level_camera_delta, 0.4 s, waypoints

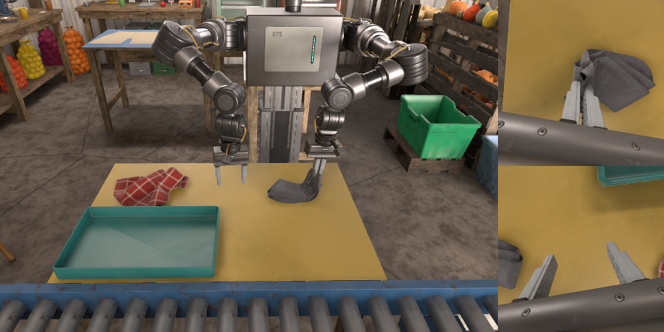R -54 665 931, 0 100 0, -99 0 -14, 71. L 239 662 974, -8 100 -1, -99 -8 -14, 5. Base. Camera 1572, 0 55 84, 100 -1 0

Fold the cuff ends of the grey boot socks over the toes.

R496500499 L412496492501500493499 B500500500
